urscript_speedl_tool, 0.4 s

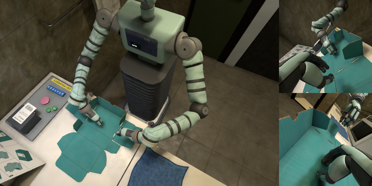R -269 923 333, 1 100 -1, 71 -1 -71, 22, tips 13 24 103, 18 58 105, 3 59 105. L -99 847 226, -25 97 7, 93 26 -28, 17, tips 16 -31 102, 17 -60 105, 3 -61 105. Base. Camera 1757, -2 87 49, 100 2 0

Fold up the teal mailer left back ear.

speedl(in_tool([0.000, 0.000, 0.000, 0.00, 0.00, 0.00]), a=5) # right
rq_move(167) # right
set_thumb([0.000, 0.000, 0.000]) # right
set_index([0.000, 0.000, 0.000]) # right
set_middle([0.000, 0.000, 0.000]) # right
speedl(in_tool([-0.138, -0.047, 0.090, 0.10, -0.42, 0.26]), a=5) # left
rq_move(161) # left
set_thumb([-0.005, 0.019, 0.003]) # left
set_index([0.000, 0.000, 0.000]) # left
set_middle([0.000, 0.000, 0.000]) # left
set_base([0.000, 0.000, 0.000])
